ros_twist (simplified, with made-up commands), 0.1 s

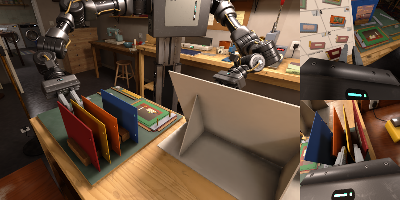R 657 -553 128, 67 48 -57, 59 -81 1, 24. L 665 -68 135, 20 -86 -48, -98 -14 -15, 15. Base. Camera 1156 -391 413, -86 17 -48, 19 98 0

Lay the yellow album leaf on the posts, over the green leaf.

right_twist: {linear: {x: 0.000, y: 0.000, z: 0.000}, angular: {x: 0.00, y: 0.00, z: 0.00}}
right_gripper: {position: 0.000}
left_twist: {linear: {x: 0.000, y: 0.000, z: 0.000}, angular: {x: 0.00, y: 0.00, z: 0.00}}
left_gripper: {position: 0.015}
cmd_vel: {linear: {x: 0.000, y: 0.000}, angular: {z: 0.00}}
